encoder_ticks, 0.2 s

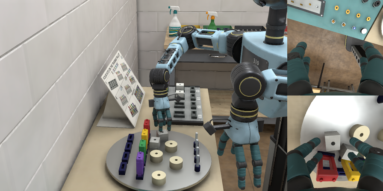R joints 84 63 -106 116 86 -64 -42, 402 -202 93, -2 20 -98, -7 98 20, 59, tips 19 -38 131, 19 37 131, -19 37 131, -19 -37 131. L joints 25 109 -13 111 -69 96 -75, 358 442 338, 0 0 -100, 0 -100 0, 112, tips 19 66 131, 19 -66 131, -19 -66 131, -19 66 131. Torso joints 799. Base. Camera 688 1088 843, -14 -90 -42, -99 16 -2
3006,2764,845,3367,3031,1324,1571,59,19,-38,131,19,37,131,-19,37,131,-19,-37,131,2336,3290,1901,3307,1265,3142,1200,112,19,66,131,19,-66,131,-19,-66,131,-19,66,131,799,0,0,2048

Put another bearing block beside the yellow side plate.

2991,2759,838,3358,3017,1343,1570,49,19,-33,131,19,32,131,-19,32,131,-19,-32,131,2336,3290,1901,3307,1265,3142,1200,112,19,66,131,19,-66,131,-19,-66,131,-19,66,131,799,0,0,2048
